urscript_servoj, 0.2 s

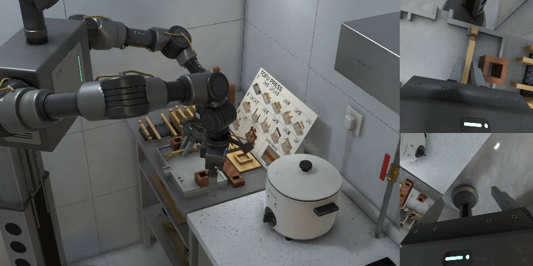R joints 112 13 -119 74 -73 27 150, 616 -178 373, 0 0 -100, 0 -100 0, 110. L joints 68 44 -112 75 -62 22 -24, 397 359 47, -40 -29 -87, -58 81 0, 22. Torso joints 918. Base. Camera 791 -1318 1316, -16 81 -56, 98 19 0
servoj([1.9496, 0.2330, -2.0761, 1.2954, -1.2718, 0.4652, 2.6096]) # right
rq_move(0) # right
servoj([1.1950, 0.7610, -1.9607, 1.3036, -1.0766, 0.3823, -0.4190]) # left
rq_move(205) # left
set_torso([0.918])
set_base([0.000, 0.000, 0.0000])

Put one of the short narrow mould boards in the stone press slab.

servoj([1.2063, 0.7737, -1.9558, 1.3290, -1.0872, 0.3756, -0.4089]) # left
rq_move(204) # left
set_base([0.000, 0.000, 0.0004])
